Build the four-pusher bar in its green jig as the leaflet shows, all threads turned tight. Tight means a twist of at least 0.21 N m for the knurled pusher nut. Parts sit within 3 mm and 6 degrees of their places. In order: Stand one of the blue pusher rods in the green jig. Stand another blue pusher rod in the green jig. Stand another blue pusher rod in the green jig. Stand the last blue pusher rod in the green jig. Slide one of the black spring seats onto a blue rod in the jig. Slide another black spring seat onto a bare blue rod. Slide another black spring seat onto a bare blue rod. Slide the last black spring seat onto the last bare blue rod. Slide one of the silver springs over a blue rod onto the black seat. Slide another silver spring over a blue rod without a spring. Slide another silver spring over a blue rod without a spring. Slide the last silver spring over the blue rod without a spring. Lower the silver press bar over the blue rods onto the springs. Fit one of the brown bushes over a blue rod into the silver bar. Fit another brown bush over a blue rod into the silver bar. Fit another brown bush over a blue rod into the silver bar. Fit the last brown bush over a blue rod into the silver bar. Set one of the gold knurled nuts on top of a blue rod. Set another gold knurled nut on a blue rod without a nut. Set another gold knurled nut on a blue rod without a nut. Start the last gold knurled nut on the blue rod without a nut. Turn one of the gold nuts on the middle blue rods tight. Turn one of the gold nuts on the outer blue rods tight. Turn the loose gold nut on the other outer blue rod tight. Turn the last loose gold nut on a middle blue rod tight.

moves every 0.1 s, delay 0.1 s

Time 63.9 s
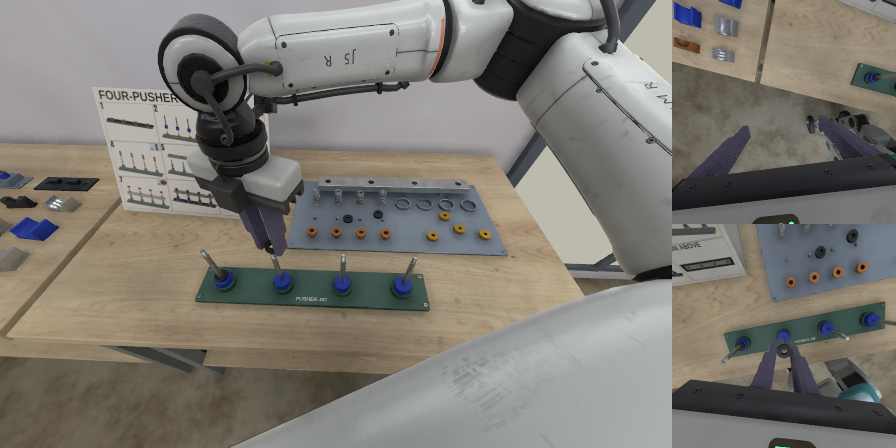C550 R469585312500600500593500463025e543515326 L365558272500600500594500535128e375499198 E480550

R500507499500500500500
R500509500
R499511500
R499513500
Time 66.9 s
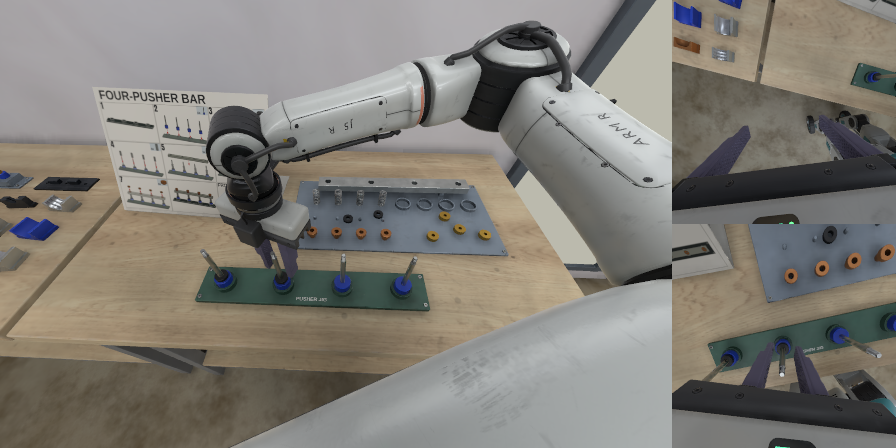C550 R472600316500600500591500459039e545523328 L365558272500600500594500535128e375499198 E480550

R529487537500512500500
R533501544500513500500
R535512547500514499500
R536517547500515499500
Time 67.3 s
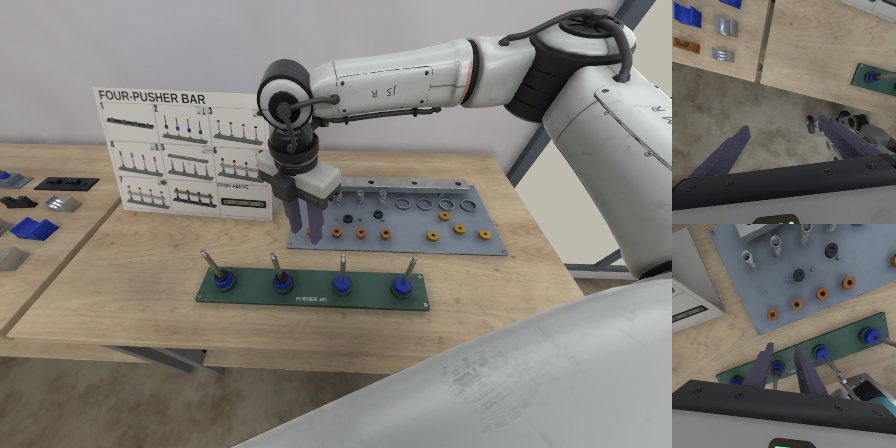C550 R485598335500600500581500442039e560524329 L365558272500600500594500535128e375499198 E480550

R535520546500515500500
R533519544501514500500e520507498
R529516538501512500500
R523512530501509500500
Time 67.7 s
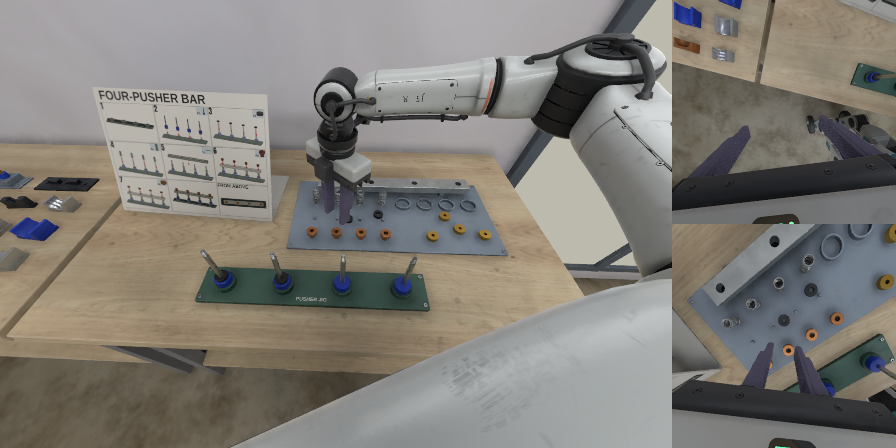C550 R500606354500600500567500426039e570528328 L365558272500600500594500535128e375499198 E480550

R515509521501506499500
R509506513500504499500
R504503505500502500500
hold
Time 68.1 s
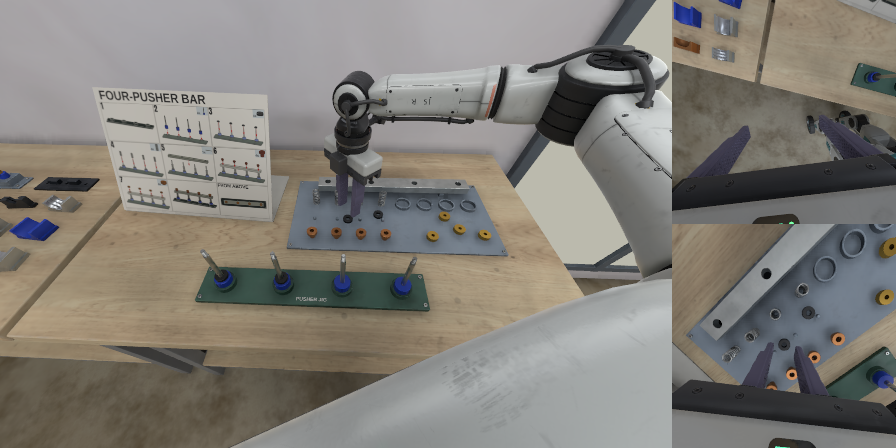C550 R504609360500600500562500422039e571530328 L365558272500600500594500535128e375499198 E480550

hold
hold
hold
R499506499500507500500
R498513498500512500500
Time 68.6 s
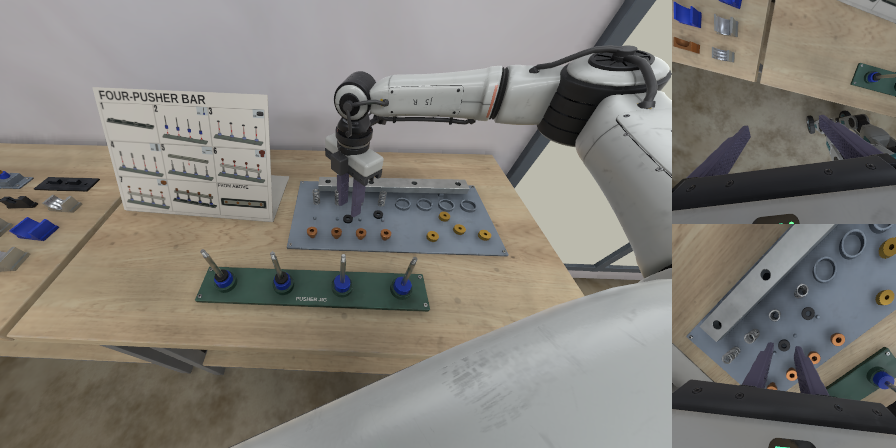C550 R504609360500600500561500421039e571530328 L365558272500600500594500535128e375499198 E480550

R498518499500509500500
R499519500500504500500
R500516500
R500510500
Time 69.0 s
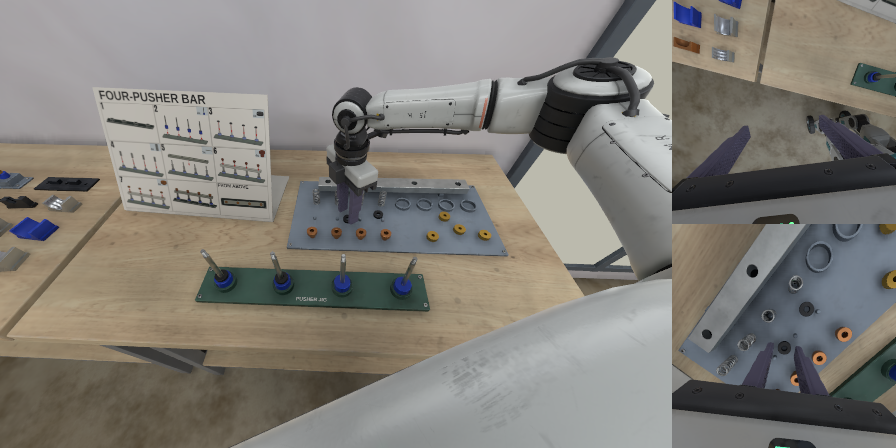C550 R504617360500600500551500414039e570534328 L365558272500600500594500535128e375499198 E480550

R501505500
hold
R500500500
hold
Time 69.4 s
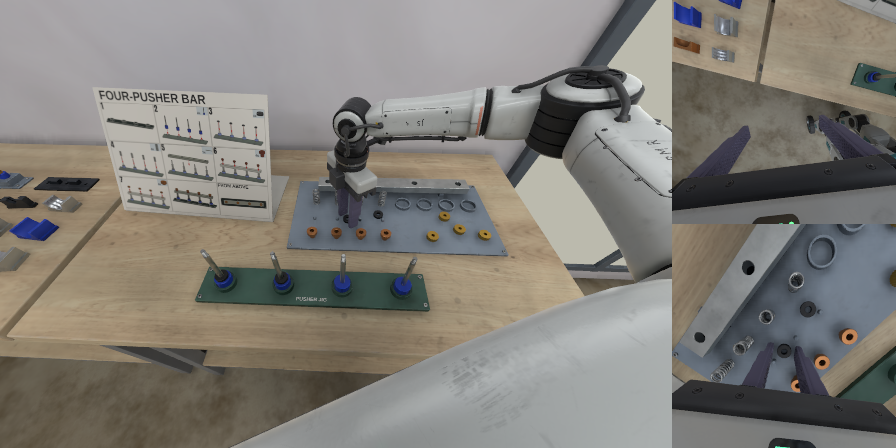C550 R504619359500600500552500414039e570534328 L365558272500600500594500535128e375499198 E480550

R500500500500500500462
hold
hold
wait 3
R500498500
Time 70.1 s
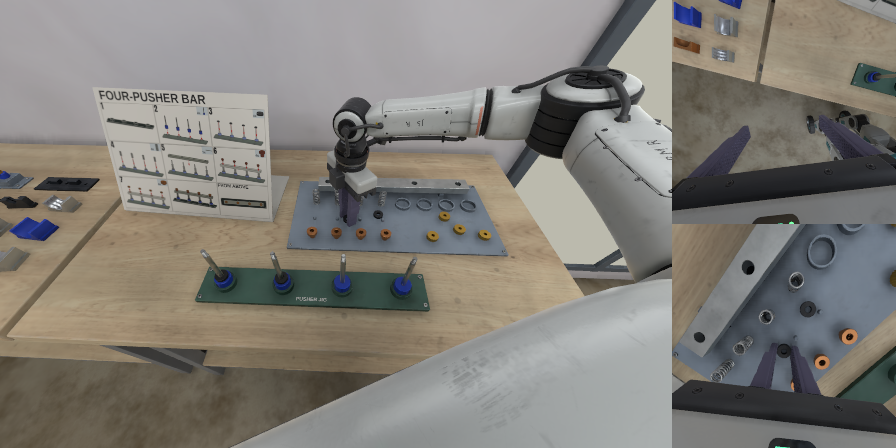C550 R504619359500600500552500414025e570534328 L365558272500600500594500535128e375499198 E480550

R500486499
R499472496500499500500
R499464490500496500500
R499461483500493500500
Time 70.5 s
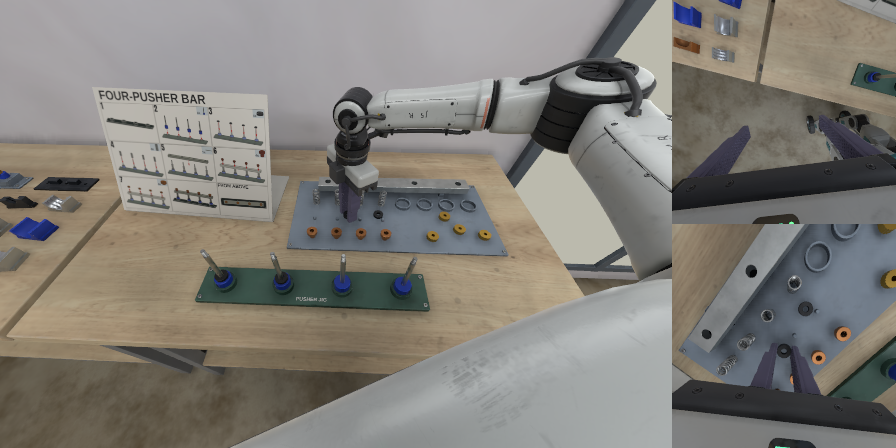C550 R504611358500600500553500415025e572530328 L365558272500600500594500535128e375499198 E480550

R499462474500489499500
R498466467499486499500e506481496
R497471460499483500500e508482495
R496475454499481500500
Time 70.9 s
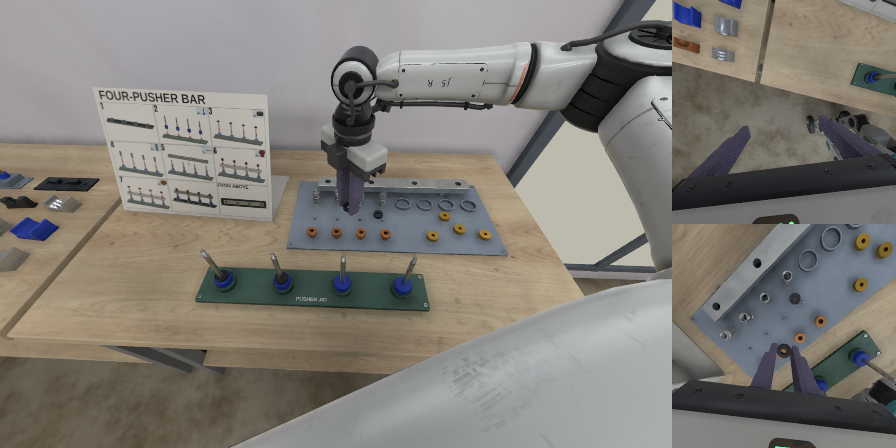C550 R503595346500600501567501426025e576522326 L365558272500600500594500535128e375499198 E480550

R497480451499480500500
R497485451499479499500
R497489457499482499500
R497491465499485500500
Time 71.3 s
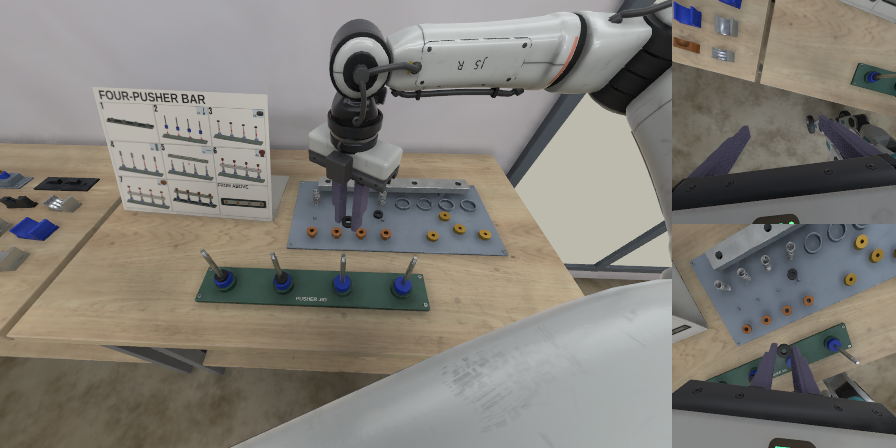C550 R502587325500600501587500450025e576518325 L365558272500600500594500535128e375499198 E480550

R497494475499489500500
R499497484499493500500
R499498492
hold
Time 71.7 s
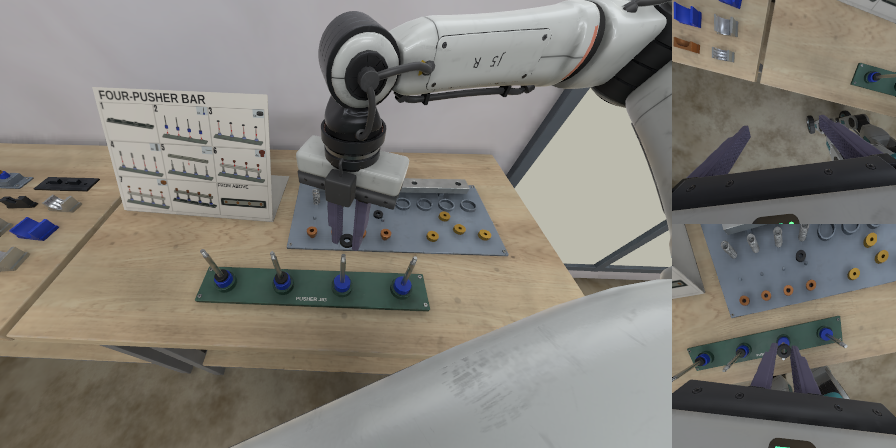C550 R501584315500600500593500463025e576517325 L365558272500600500594500535128e375499198 E480550

hold
hold
hold
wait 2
R497501493
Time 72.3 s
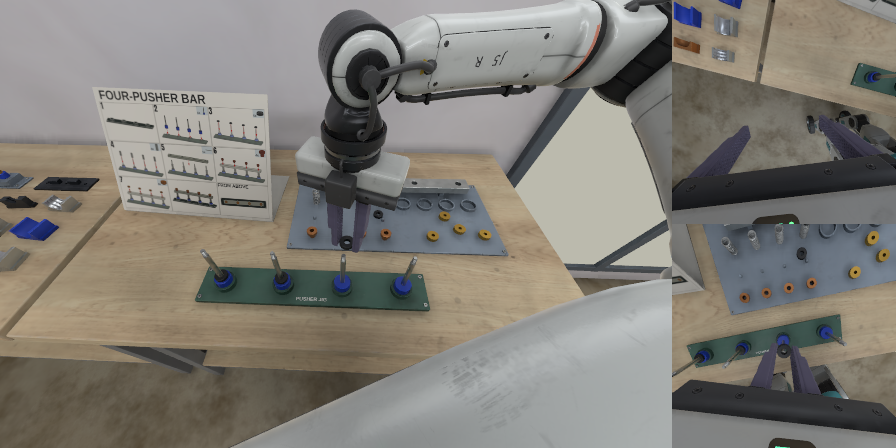C550 R501584315500600500593500463025e575517325 L365558272500600500594500535128e375499198 E480550

R495501487
R496503490
R498505496
R500507499e499500500
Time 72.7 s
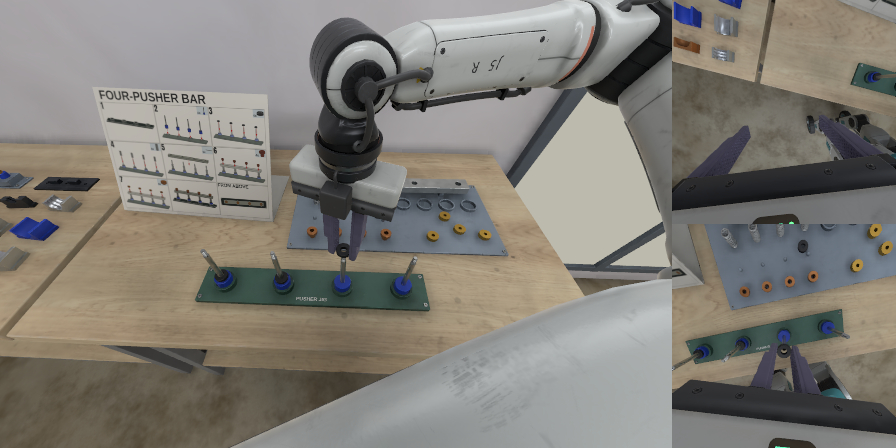C550 R499585311500600500593500463025e573517326 L365558272500600500594500535128e375499198 E480550

R500509499
R500511500
R500513500
R501518500
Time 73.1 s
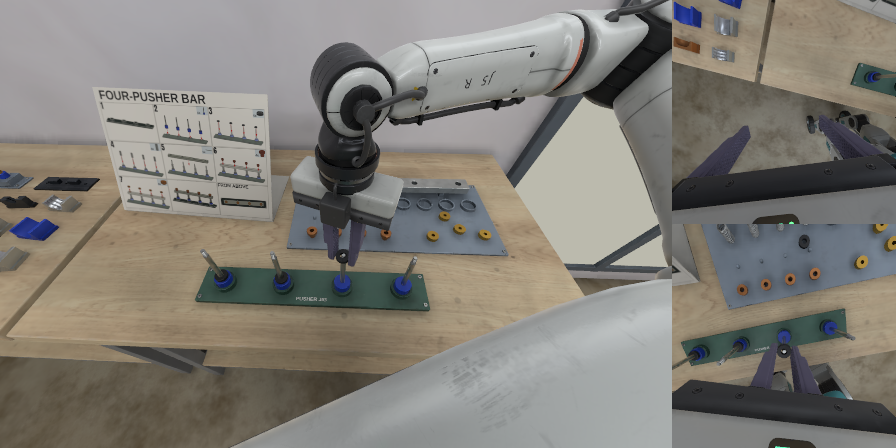C550 R499590311500600500593500463025e573518326 L365558272500600500594500535128e375499198 E480550

R500523500
R500528500
R500531500
R500530500
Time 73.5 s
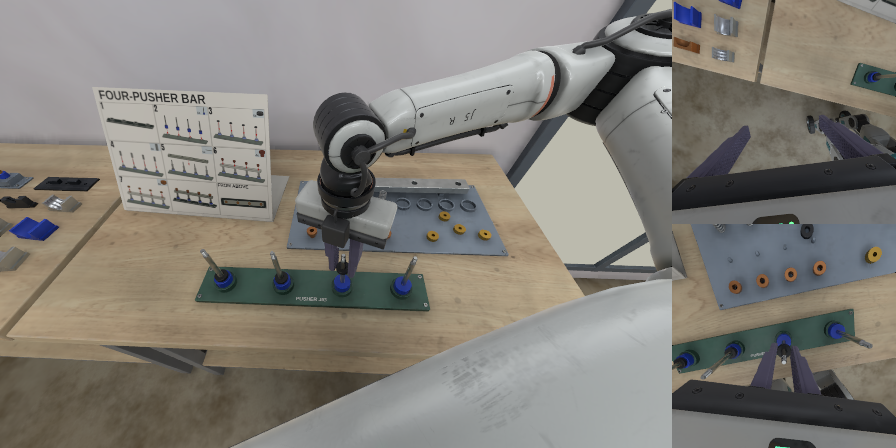C550 R500602311500600500593500463025e572525327 L365558272500600500594500535128e375499198 E480550

R500526500
R500518500e498506501
R500511500
hold
